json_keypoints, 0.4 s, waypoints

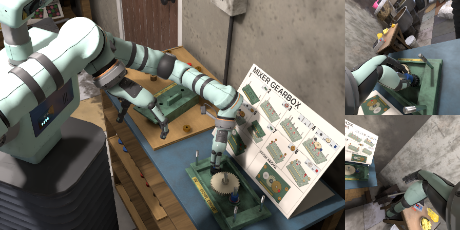R 432 -136 1312, 0 0 -100, 100 0 0, 81, tips 13 -10 103, 18 89 104, 3 90 105. L 519 186 912, 0 0 -100, -17 99 0, 16, tips 12 -25 104, 20 -53 105, 6 -54 105. Base. Camera 711 -659 1848, -28 70 -65, 93 37 0
{"right": {"points": [432.6, -136.0, 1431.9, 381.9, -136.2, 1312.1, 482.5, -136.1, 1311.8], "thumb": [12.6, -10.3, 103.3], "index": [17.8, 89.0, 104.3], "middle": [3.4, 89.6, 105.3]}, "left": {"points": [518.9, 185.7, 1032.3, 515.6, 203.6, 912.3, 521.7, 168.3, 912.2], "thumb": [12.5, -24.8, 104.0], "index": [19.6, -52.8, 104.9], "middle": [5.6, -53.6, 104.8]}, "base": [0.0, 0.0, 0.000]}

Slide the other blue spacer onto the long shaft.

{"right": {"points": [432.4, -135.9, 1432.0, 381.7, -136.2, 1312.1, 482.3, -136.1, 1311.8]}, "left": {"points": [518.9, 185.4, 1028.7, 517.1, 195.8, 908.7, 520.6, 175.8, 908.6], "thumb": [12.9, -32.4, 102.0], "index": [19.0, -49.3, 103.9], "middle": [5.5, -49.4, 102.7]}}
